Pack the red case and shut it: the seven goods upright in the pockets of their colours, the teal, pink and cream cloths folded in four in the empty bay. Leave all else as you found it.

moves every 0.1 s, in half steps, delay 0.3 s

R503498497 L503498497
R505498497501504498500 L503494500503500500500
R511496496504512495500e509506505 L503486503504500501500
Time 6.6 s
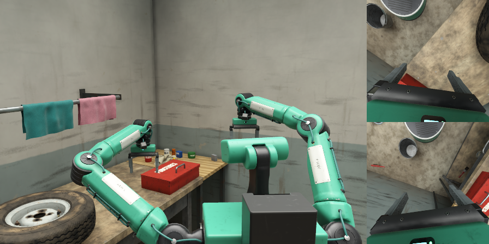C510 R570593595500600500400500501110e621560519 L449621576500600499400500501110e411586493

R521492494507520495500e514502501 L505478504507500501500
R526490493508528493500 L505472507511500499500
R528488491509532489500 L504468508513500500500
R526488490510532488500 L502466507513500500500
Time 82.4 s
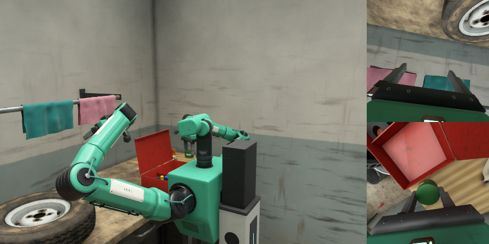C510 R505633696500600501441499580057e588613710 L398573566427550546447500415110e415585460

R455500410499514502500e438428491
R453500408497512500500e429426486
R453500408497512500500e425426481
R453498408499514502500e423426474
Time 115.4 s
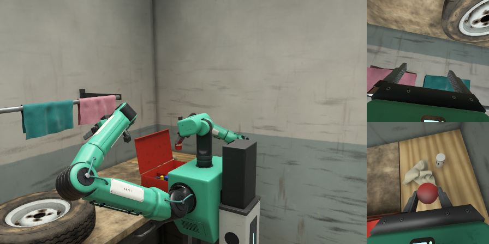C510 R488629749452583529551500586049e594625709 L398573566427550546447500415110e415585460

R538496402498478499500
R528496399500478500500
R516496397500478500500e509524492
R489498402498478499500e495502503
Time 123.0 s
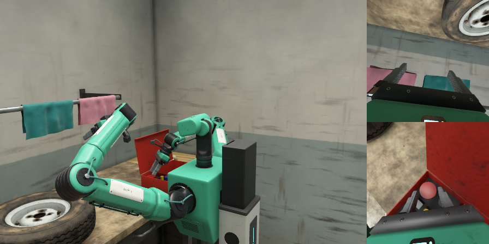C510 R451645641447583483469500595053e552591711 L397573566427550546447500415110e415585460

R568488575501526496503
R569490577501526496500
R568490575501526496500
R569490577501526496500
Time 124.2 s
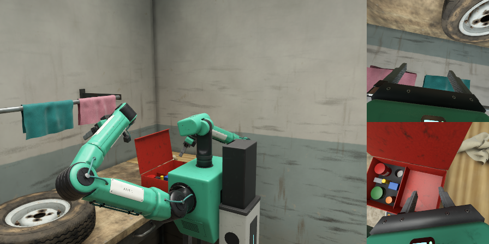C510 R491632685449586508516501599056e598628708 L398573566427550546447500415110e415585460

R525500600501526498500e505520497 Le500500503
R526500601503526500500
R526498601503526500500
R524498601501528498500
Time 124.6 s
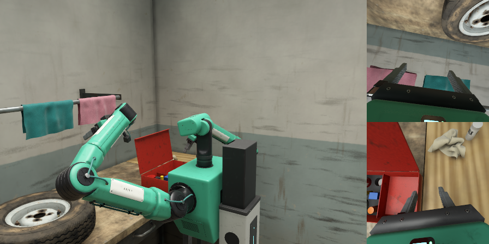C510 R499631705453587517535501594056e603635705 L398573566427550546447500415110e415585460

R515500599503528500500
R484504593503524500500
R453508583503520500500
R436508577503518500500
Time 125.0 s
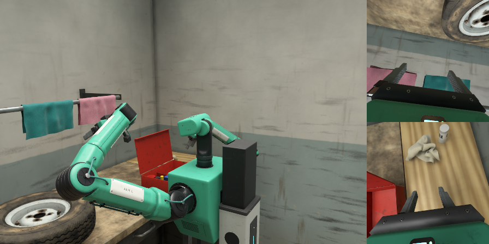C510 R505631730458587526554501584056e603637705 L398573566427550546447500415110e415585460

R429508572503518500500e448434523
R429510569503518500500
R429508569502518501500
R428512570502518501500
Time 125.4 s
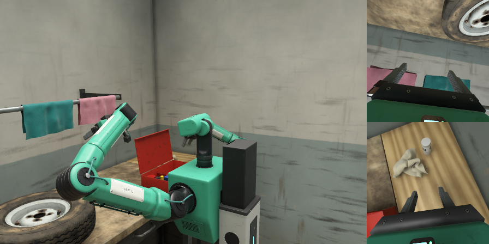C510 R498633749463587533567501575056e597629708 L398573566427550546447500415110e415585460

R428510570503518500500
R428510567503518500500e413448515
R429510566503516500500e409452511
R444506553503512500500
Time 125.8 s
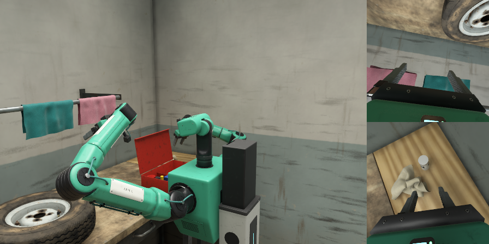C510 R482635764467587537576501565056e583616713 L398573566427550546447500415110e415585460

R461504535502510501500
R481500518
R493498505
hold
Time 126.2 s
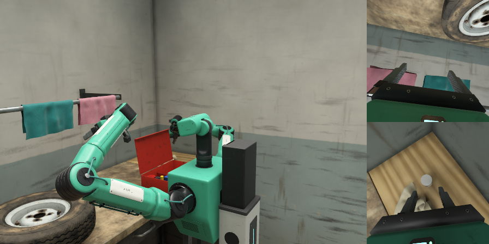C510 R468638778473587541583500556056e566607715 L397573566427550546447500415110e415585460

hold
hold
hold
hold
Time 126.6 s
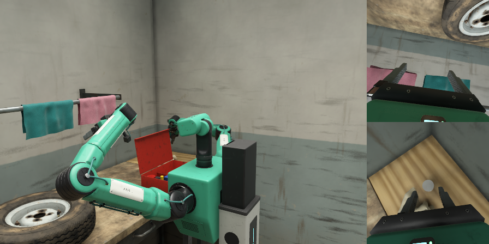C510 R465638780473587542584500554056e562606715 L398573566427550546447500415110e415585460

R497514503
R492532509503500500497
R489544514
R487548516
R489542514
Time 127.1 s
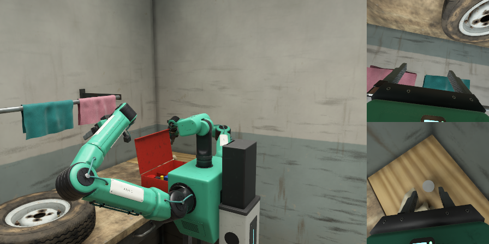C510 R465641781473587542584500554056e562606716 L398573566427550546447500415110e415585460

R492532509
R496520505
R500514503
hold
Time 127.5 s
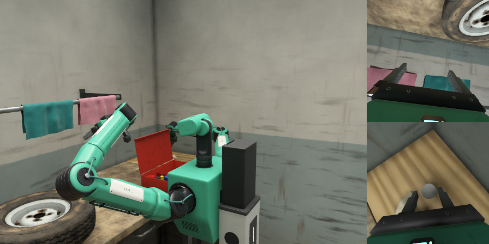C510 R461651785473586543584500554053e559609717 L397573566427550546447500415110e415585460

R500500500
hold
hold
R503496497500500500497
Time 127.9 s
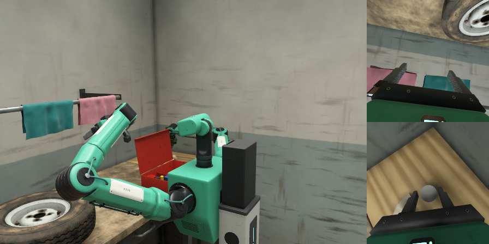C510 R461654786473586543584500554053e558611717 L398573566427550546447500415110e415585460

hold
R501498498500500500497
R500498497
R500498497500500500497
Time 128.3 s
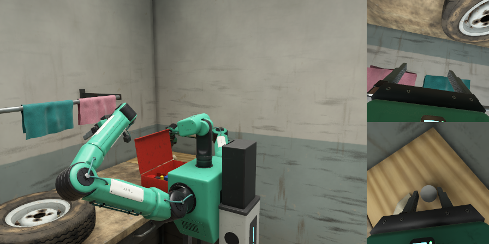C510 R461654786473586543584500554050e558611717 L398573566427550546447500415110e415585460

hold
R501496498500500500497
hold
R501498498500500500497
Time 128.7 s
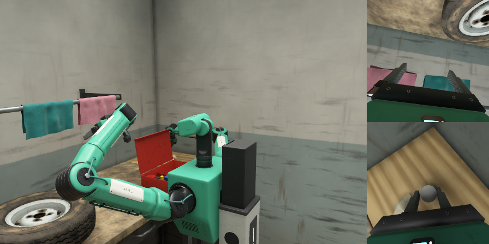C510 R461654786473586542584500554044e558611717 L398573566427550546447500415110e415585460

hold
R501498498500500500497
hold
hold
